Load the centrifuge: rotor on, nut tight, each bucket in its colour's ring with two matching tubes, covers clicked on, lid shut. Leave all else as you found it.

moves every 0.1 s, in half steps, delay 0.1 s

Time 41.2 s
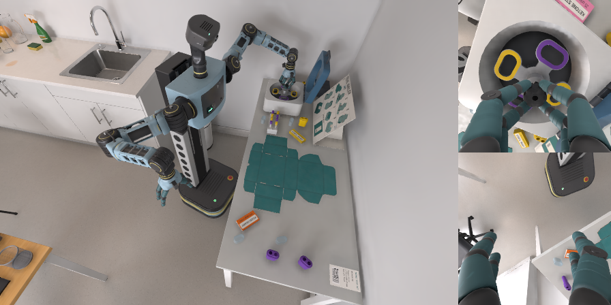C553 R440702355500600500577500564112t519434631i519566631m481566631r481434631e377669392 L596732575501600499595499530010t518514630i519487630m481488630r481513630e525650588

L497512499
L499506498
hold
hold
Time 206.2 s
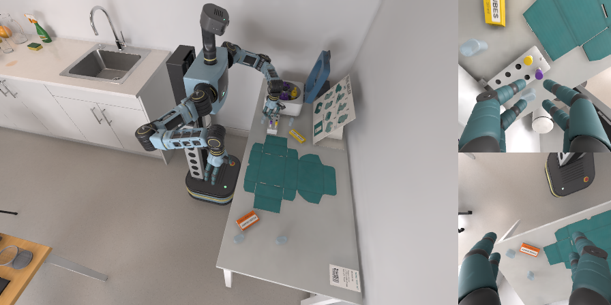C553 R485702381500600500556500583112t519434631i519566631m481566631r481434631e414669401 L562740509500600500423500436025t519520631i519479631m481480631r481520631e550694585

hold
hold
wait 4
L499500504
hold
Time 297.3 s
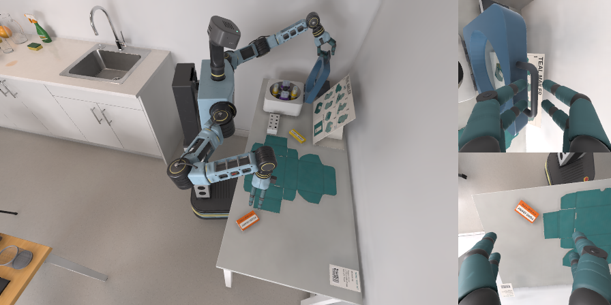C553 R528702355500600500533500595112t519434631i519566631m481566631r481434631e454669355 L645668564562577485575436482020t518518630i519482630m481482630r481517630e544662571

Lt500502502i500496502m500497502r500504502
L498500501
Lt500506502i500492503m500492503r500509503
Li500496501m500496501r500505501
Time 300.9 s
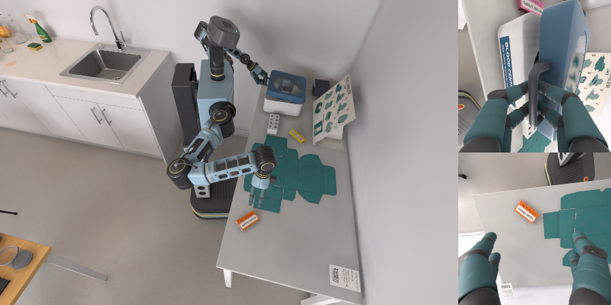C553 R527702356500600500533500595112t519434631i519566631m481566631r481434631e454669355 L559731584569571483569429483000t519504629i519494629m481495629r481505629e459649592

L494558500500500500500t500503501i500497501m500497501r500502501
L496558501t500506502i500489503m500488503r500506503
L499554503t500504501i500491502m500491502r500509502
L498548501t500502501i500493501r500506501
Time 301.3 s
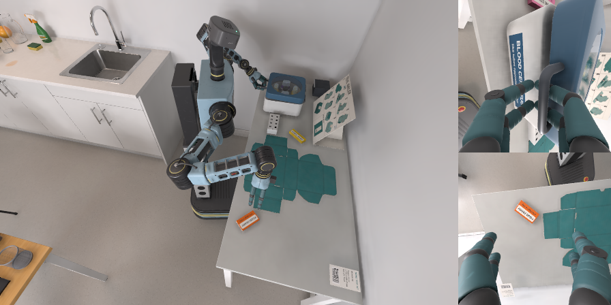C553 R527702356500600500533500595112t519434631i519566631m481566631r481434631e454669355 L558741584569570483568429483002t519508630i519490630m481491629r481508630e462653595

L498540501t500504500i500498500r500501499
L496536501t500486492i500526486m500525486r500472484
L498534501t500469478i500545463m500544464r500454461
L498530501t500461467i500548445m500548445r500450442
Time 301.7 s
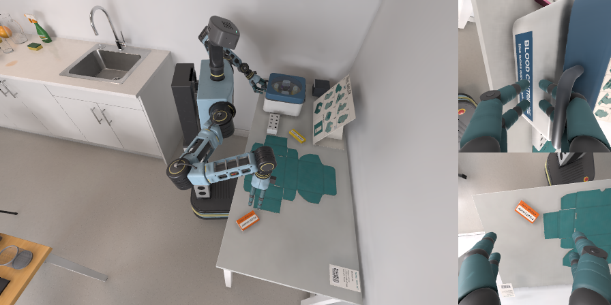C553 R527702355500600500533500595112t519434631i519566631m481566631r481434631e454669355 L559747584569570484568429483007t519512630i519488629m481488629r481512630e464657596

Lt500467472i500540454m500540454r500456449
Li500539456m500539456
Lr500455449
hold
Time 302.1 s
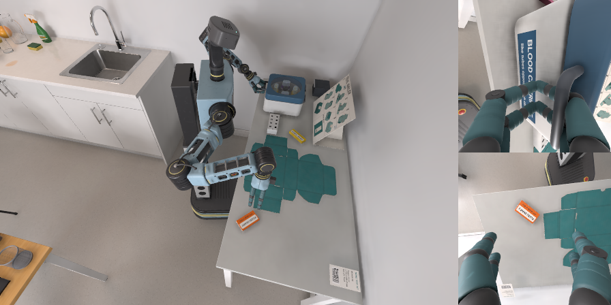C553 R527703355500600500533500595112t519434631i519566631m481566631r481434631e454669355 L559749584569571484569429483000t519506627i519498625m481498624r481506627e465658596

Lt500467473
Lt500466473i500540456m500539457
L498514501t500473481i500534469m500533470r500460465
L498500501t500490495i500514492m500513492r500484491
L496484501t500501500i500499500m500499500r500501500
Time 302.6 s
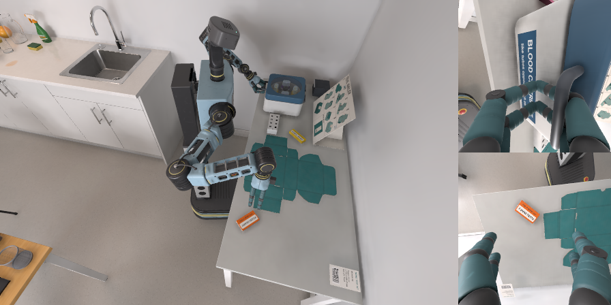C553 R527703355500600500533500595112t519434631i519566631m481566631r481434631e454669355 L559749584568571484569430483000t519506627i519498625m481498625r481507627e465658596

L496466501t500502500i500498500m500498500r500502500
L496450501
L489442499e458482481
L481442500i500500499m500500499
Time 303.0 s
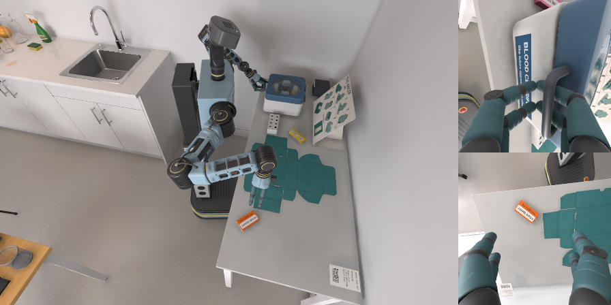C553 R528702356500600500533500595112t519434631i519566631m481566631r481434631e454669355 L558744585568571484569430483000t519509627i519495626m481495625r481510628e463654595

L466442505r500499499
L455442509t500499499
L449434511501500504500r500496497
L452424508501500510500t500495497i500507497m500506497r500494497
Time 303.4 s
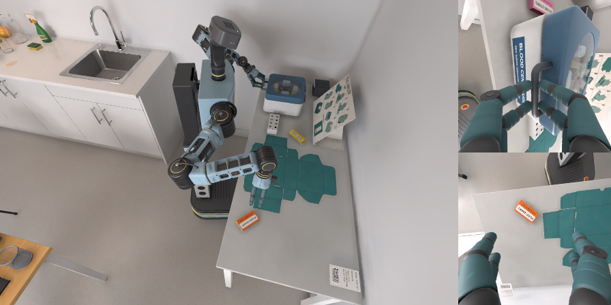C553 R528702356500600500533500595112t519434631i519566631m481566631r481434631e454669355 L553735586568571484569430483004t519511628i519491627m481492626r481512628e454652591

L472418503505500521500t500502501i500498502m500497502r500501501
L492410501506500532500t500506503i500492504m500492504r500505503e504432480
L502406499509500539500t500507504i500490505m500490505r500507504e519436487
L506408500509500539500t500506503i500492504m500492504r500506503
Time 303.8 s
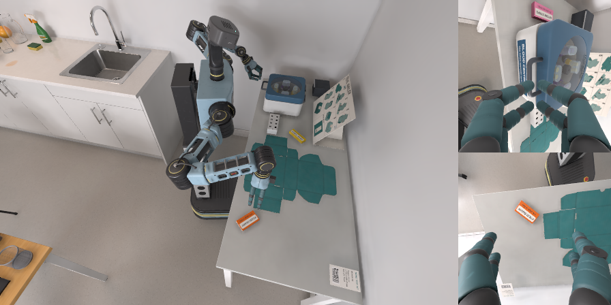C553 R527702356500600500533500595112t519434631i519566631m481566631r481434631e454669355 L548720587559580486577439481007t519513629i519490628m481490627r481512628e448644584

L504422499507500533500i500494503m500494503
L502440499506500525500r500503501
L502464499
Li500499500
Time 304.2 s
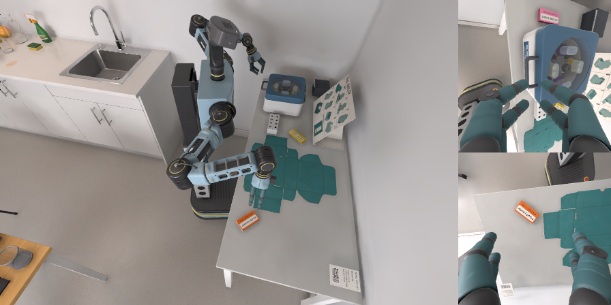C553 R527702356500600500533500595112t519434631i519566631m481566631r481434631e454669355 L548708587543590490587456479018t519517631i519483631m481483631r481517631e452637584

hold
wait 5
L500502500
hold
hold
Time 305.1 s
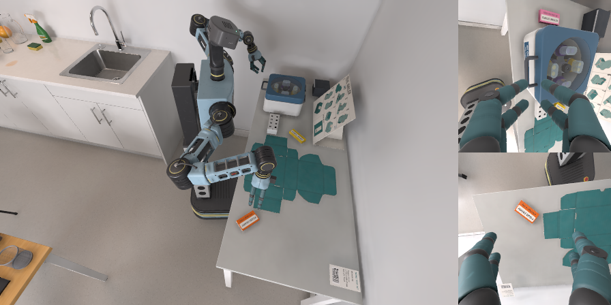C553 R527702356500600500533500595112t519434631i519566631m481566631r481434631e454669355 L548707587542590490588457479018t519517631i519483631m481483631r481518631e453636584

hold
hold
hold
hold
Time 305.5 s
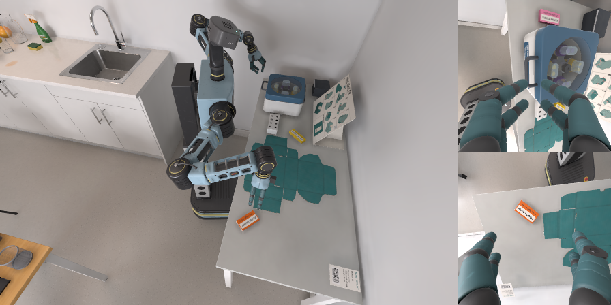C553 R527702356500600500533500595112t519434631i519566631m481566631r481434631e454669355 L548707587542590490588457479018t519517631i519483631m481483631r481518631e453636584

hold
hold
hold
hold
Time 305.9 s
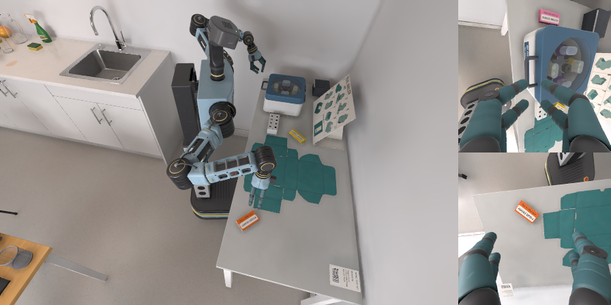C553 R527702356500600500533500595112t519434631i519566631m481566631r481434631e454669355 L548707587542590490588457479018t519517631i519483631m481483631r481518631e453636584

done
